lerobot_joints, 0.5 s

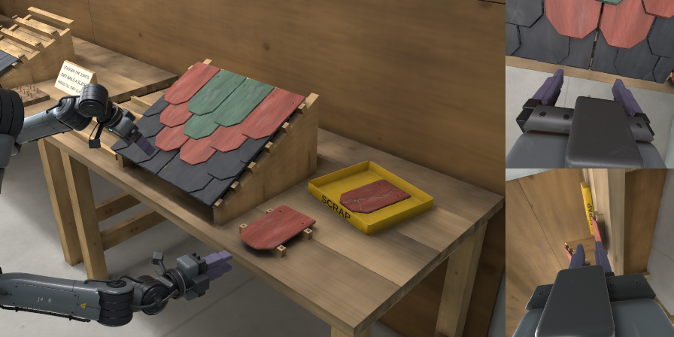R joints -26 1 42 101 -35 11 100, 398 -484 68, 99 -7 -10, -9 1 -100, 22. L joints 31 9 -58 111 10 -102 48, 487 -27 191, 56 0 -83, 0 -100 0, 94. Torso joints 432. Base. Camera -279 -1288 902, 61 63 -49, 71 -70 -2
{"right_j1.pos": -25.6, "right_j2.pos": 1.0, "right_j3.pos": 41.6, "right_j4.pos": 100.9, "right_j5.pos": -35.0, "right_j6.pos": 11.2, "right_j7.pos": 99.8, "right_grip.pos": 23, "left_j1.pos": 31.3, "left_j2.pos": 8.5, "left_j3.pos": -57.6, "left_j4.pos": 111.0, "left_j5.pos": 10.0, "left_j6.pos": -102.4, "left_j7.pos": 48.2, "left_grip.pos": 100, "t1.pos": 431.5, "forward.pos": 0.0, "left.pos": 0.0, "turn_left.pos": 0.0}

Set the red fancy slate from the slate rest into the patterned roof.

{"right_j1.pos": -15.5, "right_j2.pos": 2.5, "right_j3.pos": 33.6, "right_j4.pos": 86.6, "right_j5.pos": -32.9, "right_j6.pos": 17.6, "right_j7.pos": 90.7, "right_grip.pos": 23, "left_j1.pos": 31.2, "left_j2.pos": 8.5, "left_j3.pos": -57.6, "left_j4.pos": 111.0, "left_j5.pos": 10.0, "left_j6.pos": -102.4, "left_j7.pos": 48.2, "left_grip.pos": 100, "t1.pos": 431.5, "forward.pos": 0.2, "left.pos": 0.0, "turn_left.pos": 0.0}
